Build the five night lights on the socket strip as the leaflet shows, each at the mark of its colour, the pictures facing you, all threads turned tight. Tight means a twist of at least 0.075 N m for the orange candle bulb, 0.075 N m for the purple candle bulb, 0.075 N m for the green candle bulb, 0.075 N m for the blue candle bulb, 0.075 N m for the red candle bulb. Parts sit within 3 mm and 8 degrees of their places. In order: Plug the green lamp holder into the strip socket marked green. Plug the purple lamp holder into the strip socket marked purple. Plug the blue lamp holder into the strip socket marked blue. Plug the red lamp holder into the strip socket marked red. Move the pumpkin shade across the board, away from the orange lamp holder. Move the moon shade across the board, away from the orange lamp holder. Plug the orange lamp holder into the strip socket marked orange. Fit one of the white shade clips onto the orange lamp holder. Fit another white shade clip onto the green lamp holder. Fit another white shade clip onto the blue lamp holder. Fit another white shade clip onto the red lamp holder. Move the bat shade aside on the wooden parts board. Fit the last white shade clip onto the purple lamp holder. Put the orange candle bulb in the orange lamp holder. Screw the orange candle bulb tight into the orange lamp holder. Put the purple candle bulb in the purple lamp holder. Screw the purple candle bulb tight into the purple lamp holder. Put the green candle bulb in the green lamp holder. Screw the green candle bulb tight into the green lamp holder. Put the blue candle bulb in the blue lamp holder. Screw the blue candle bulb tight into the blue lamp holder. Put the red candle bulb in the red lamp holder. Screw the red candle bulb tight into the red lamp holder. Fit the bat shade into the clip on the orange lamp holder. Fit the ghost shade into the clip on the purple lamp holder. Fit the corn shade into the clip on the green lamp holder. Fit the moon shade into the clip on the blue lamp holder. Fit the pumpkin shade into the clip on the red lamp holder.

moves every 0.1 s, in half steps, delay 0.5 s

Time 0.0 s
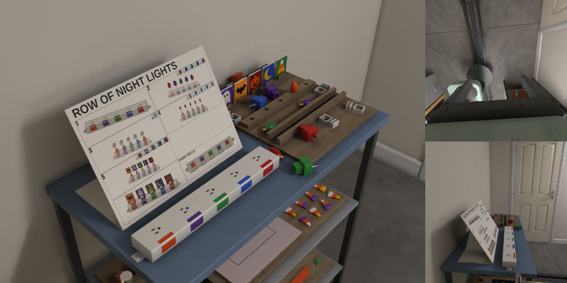C537 R841645419500600500569500572110e848628339

hold
R500498500
R500490500e500490500
R500482500e500480500
R500474500e499470498
R500466500e499464498
R500456500e501460502
R500450500e500462506
R500450500e498464507
R500456500e500462504
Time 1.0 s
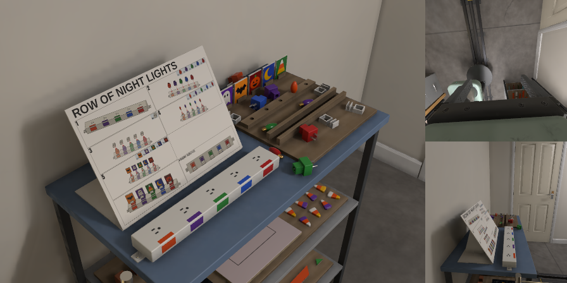C537 R841643419500600500569500572110e848626339

R500462500e500460500
R500462500e500460500
R500462500e500460500
R500460500e500460500
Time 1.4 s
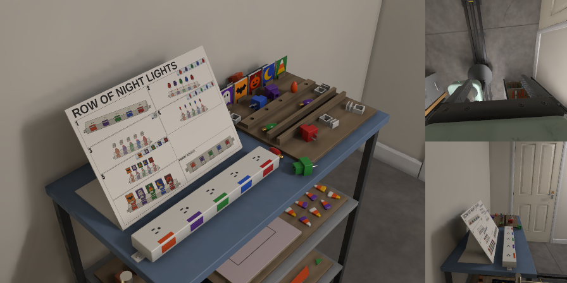C537 R841635419500600500569500572110e848618340

R500460500e500460500
R500462500e501460497
R500462500e500460500
R500460500e500460500
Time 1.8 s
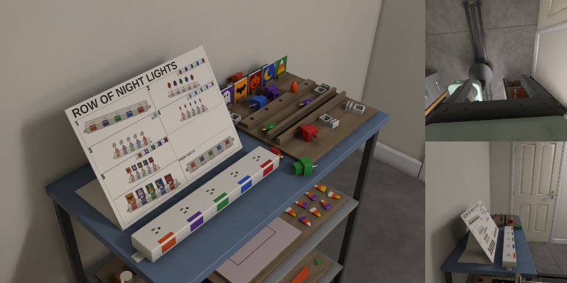C537 R841624419500600500569500572110e848610340

R500460500e500460500
R500462500e500460500
R500462500e499460498
R500460500e500460500
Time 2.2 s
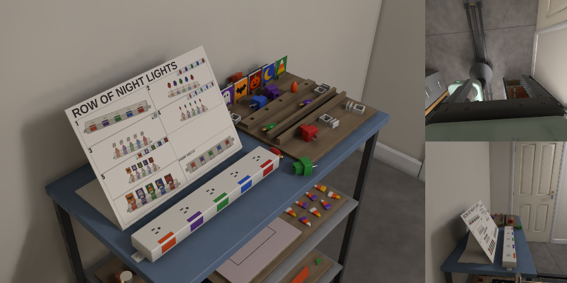C537 R841615419500600500569500572110e848601340

R500460500e500460500
R500460500e500460500
R500462500e500460500
R500464500e502460499
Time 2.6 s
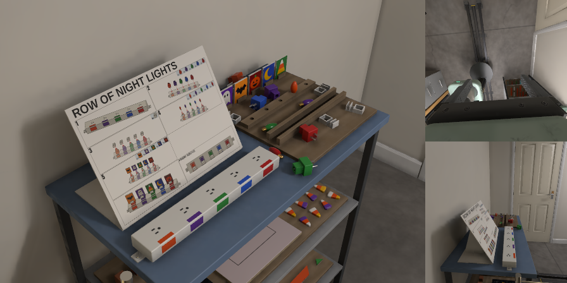C537 R841607419500600500569500572110e848592340

R500462500e500460500
R500460500e500460500
R500458500e500460500
R502460499e500458500
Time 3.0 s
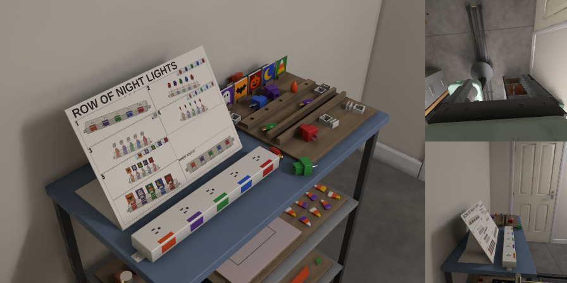C537 R841599419500600500569500572110e848583340

R500466500e500458496
R500474500e501456491
R500482500e500470494
R500490500e499488498
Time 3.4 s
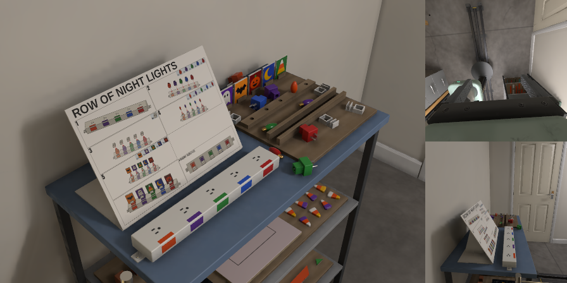C537 R841589419500600500569500572110e848574340

hold
hold
hold
B502500500
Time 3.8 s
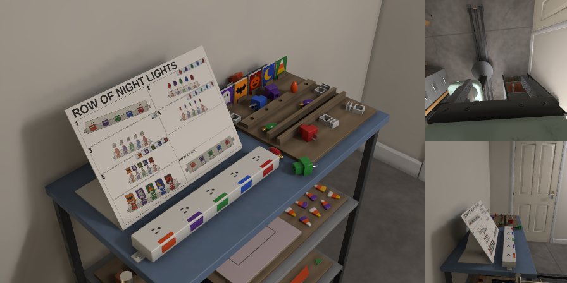C537 R841581419500600500569500572110e848565339

B505500502
B510500503
B516500504
B521500506
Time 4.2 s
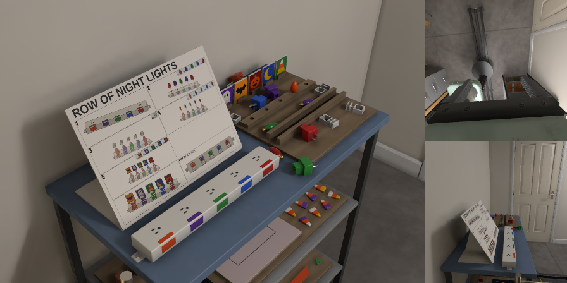C537 R841580419500600500569500572110e848563339

B525500507
B530499508
B534499510
B539499511
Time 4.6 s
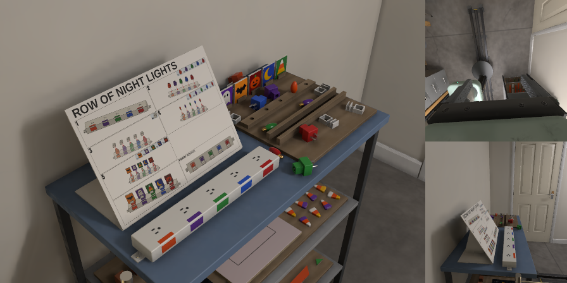C537 R838580421500600500569500573110e846563341

B543499512
B547498513
B550497515
B554497516
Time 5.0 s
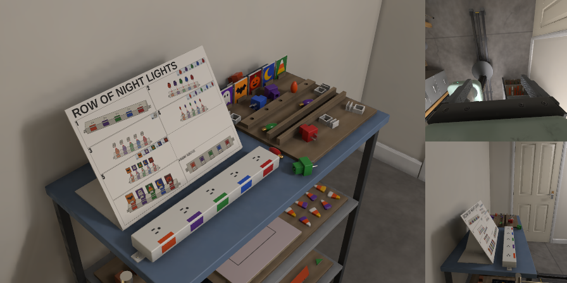C537 R829580427500600500567500574110e838563348

B557496516
B560494517
B563493518
B566493518
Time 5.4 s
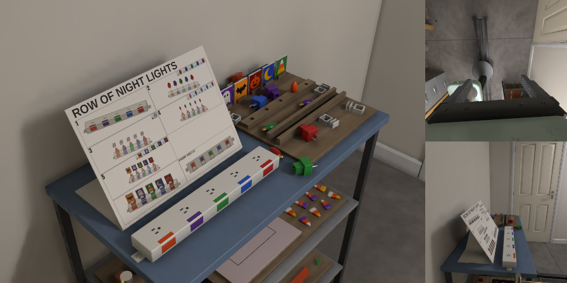C537 R808580441500600500564500577110e823563360

B567492518
B569490519
B570488520
B571488520
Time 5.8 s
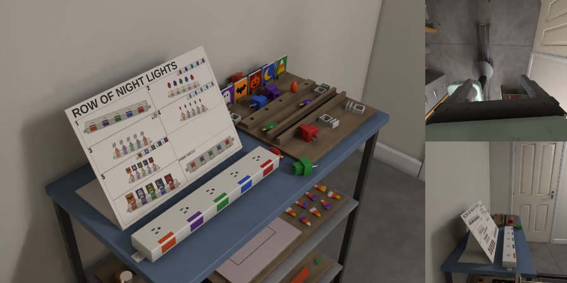C537 R783580458500600500560500580110e802563377

B571487520
B571485521
B571484521
B571483520
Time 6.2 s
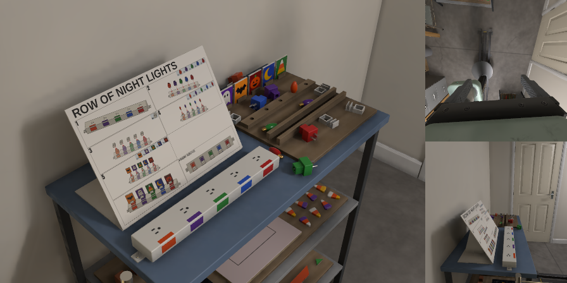C537 R758580474500600500556500583110e778563397

B570482520
B568481520
B566481519
B564481518
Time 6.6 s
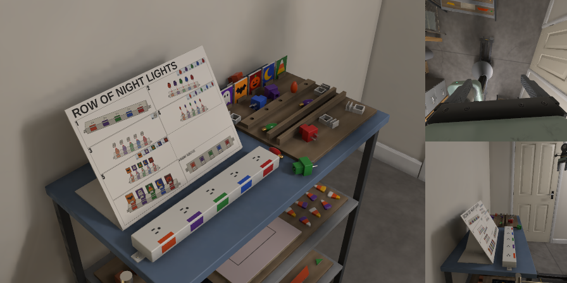C537 R723580496500600500550500587110e752563418

B562480518
B560479518
B557480517
B553481516
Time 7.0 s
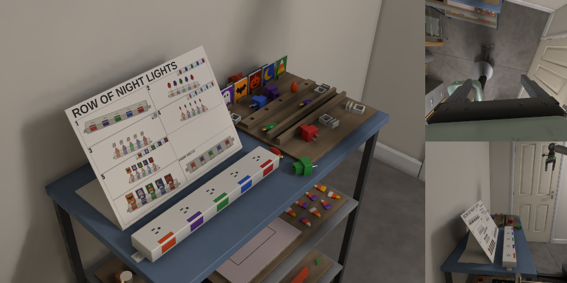C537 R693580515500600500544500590110e727563439

B549481515
B546481514
B542482513
B538484512
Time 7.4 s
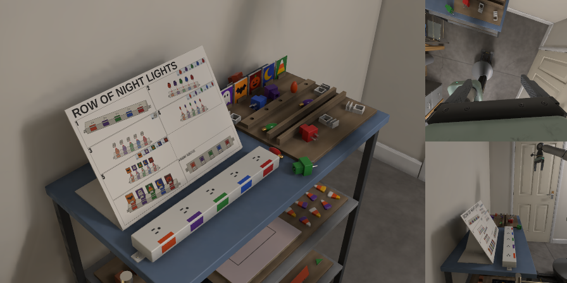C537 R669580530500600500540500592110e704563458

B534486511
B531487509
B526488508
B520490507
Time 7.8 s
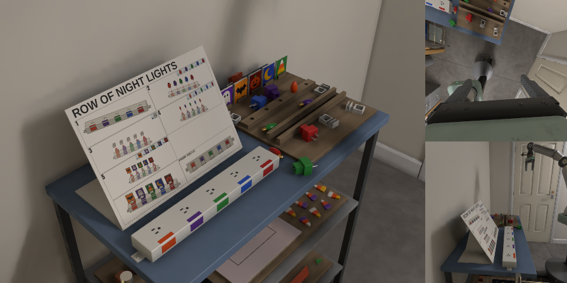C537 R645580545500600500535500594110e685563473

B509495505
B501499504
hold
B500501501
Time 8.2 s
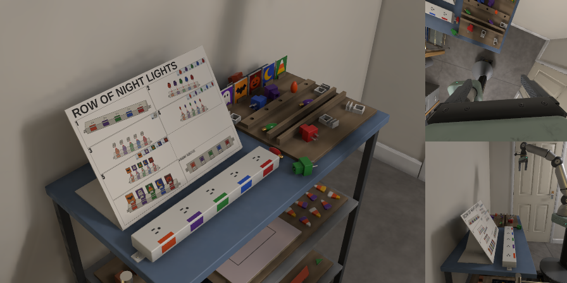C537 R631580553500600500532500595110e671563483

hold
hold
hold
hold
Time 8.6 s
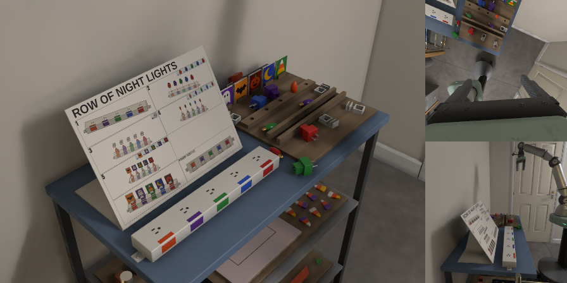C537 R625580556500600500530500595110e667563487

hold
hold
R494502496501508497500
R489506489502516495496
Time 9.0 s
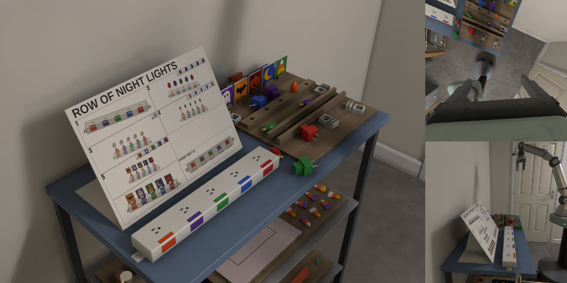C537 R625580556500600500530500595110e667563487

R478516481504528494500
R468530474505540492493
R458548465508550488500
R451564457510556487493
R445574453510554487500
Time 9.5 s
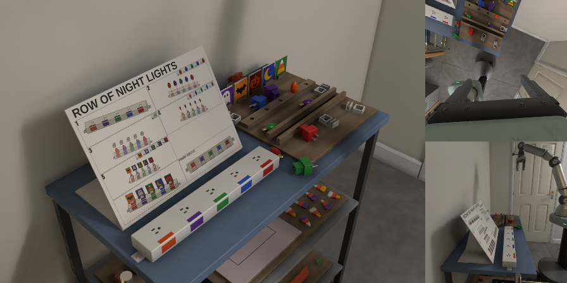C537 R625580556500600500531500595110e666563487

R443580452513552489494
R443582452513550490500
R444582451514546492495
R445584453514544492500
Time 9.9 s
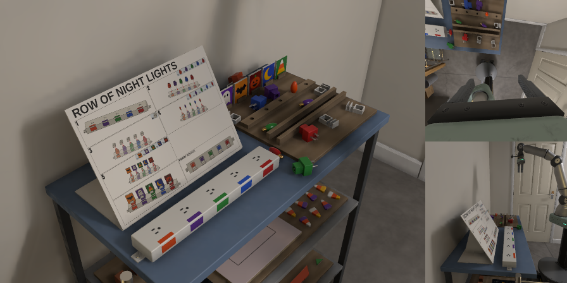C537 R618587550508600503558492581099e665562481

R445584453514544492495
R445584453515544494500
R443584453517542493495
R445584453517540493500
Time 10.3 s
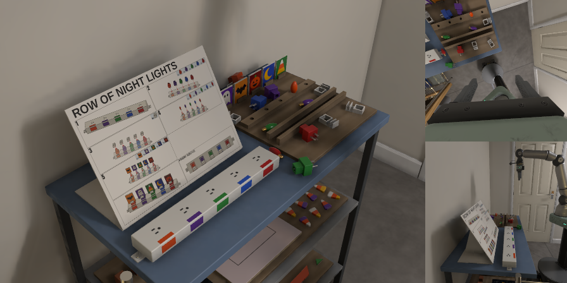C537 R606605539519598507584480550086e662562476

R446584455518540495494
R446584455520540496500
R445584453519540495495
R445586453519540495500
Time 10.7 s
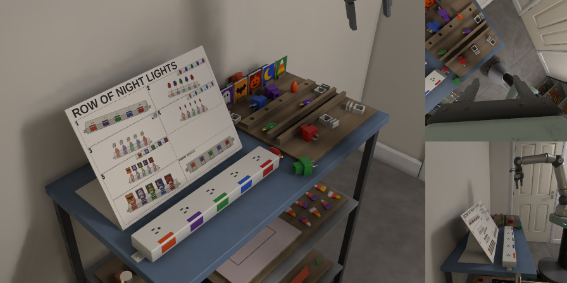C537 R593624528528595510594470517076e654564475

R446586455522540496494
R448586454525540497500
R448586456526540496493
R448586456526542496500
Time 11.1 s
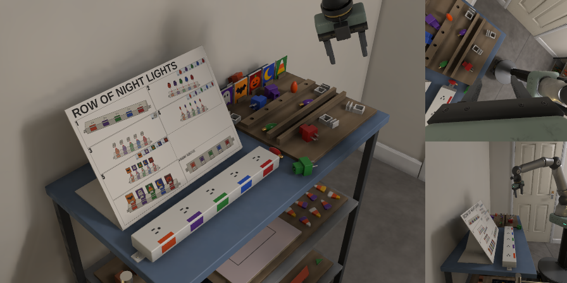C537 R581642518537592514592466483065e641569474

R448588456529542497494
R452588459532542498500
R456588459533544498497e436590478
R465580466531540497500
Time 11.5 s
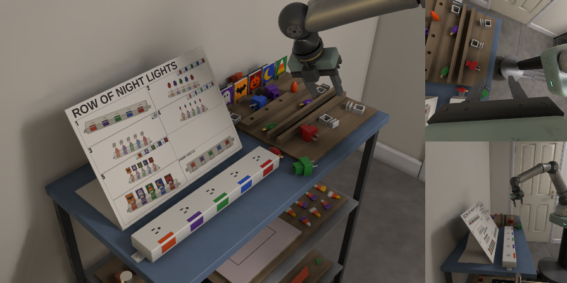C537 R569661508545588516580468450054e624580471

R475568473527532498500
R485550484519522499500
R493532492513514499500
R497516497
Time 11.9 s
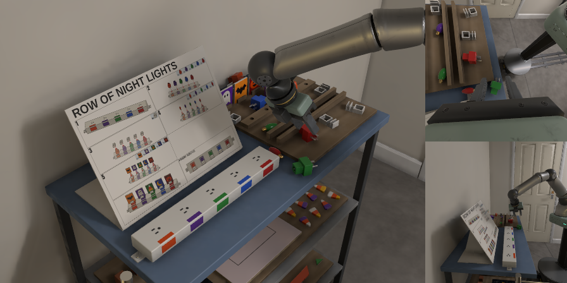C537 R558681498553582519558481421041e607598465

R499504498
hold
hold
R500500500
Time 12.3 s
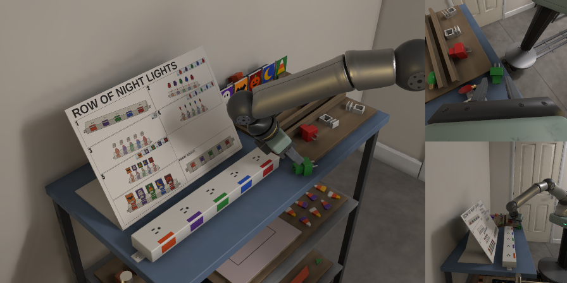C537 R552695492560577521538496407038e598614461

hold
hold
R501506502
R503514501499500503500
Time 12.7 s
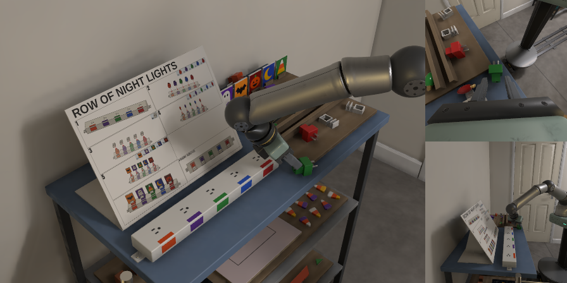C537 R552698491561576522534500406038e597617460

R505522502498500505500
R508526503
R508528503499500503500
R505526502499500503500
R503516503
R503508501
